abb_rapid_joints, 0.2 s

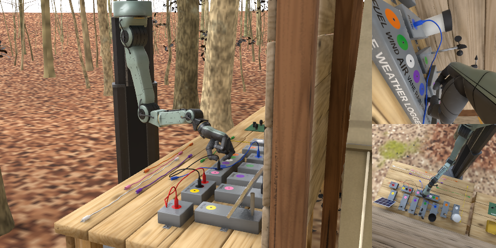R joints -33 9 92 -9 -41 -35, 644 319 76, 63 -17 -76, 47 86 20, 8, tips 19 37 128, 24 73 131, 8 54 77, -13 51 68. Torso joints 688. Base. Camera 2248 -110 625, -96 17 -23, 18 98 -2
MoveAbsJ [-33.0,9.4,92.0,-9.4,-41.0,-35.0], vmax, fine, tool0;
g_MoveTo 7.6;
Set_thumb [18.7,36.5,128.4];
Set_index [24.1,72.8,131.1];
Set_middle [8.0,53.6,77.2];
Set_ring [-13.4,51.3,68.4];
Set_torso [687.6];
Set_base [0.0,0.0,0.0];

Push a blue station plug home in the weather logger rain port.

MoveAbsJ [-35.9,8.2,99.3,-9.9,-49.4,-31.2], vmax, fine, tool0;
g_MoveTo 21.9;
Set_thumb [21.7,26.5,128.4];
Set_index [23.1,83.8,130.1];
Set_middle [8.0,53.6,84.2];
Set_ring [-13.4,48.3,76.4];
